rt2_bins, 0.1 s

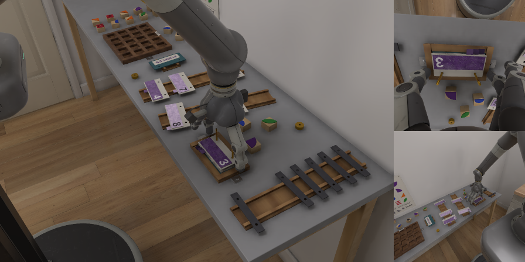R 581 -177 40, -1 3 -100, -11 99 3, 132, tips 0 -79 176, 30 106 171, 0 76 179, -30 107 170. Camera 297 -844 723, 23 72 -66, 93 -36 -7

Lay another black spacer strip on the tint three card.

0 128 128 134 128 128 128 30 128 128 128 128 131 126 128 128 128 128 131 126
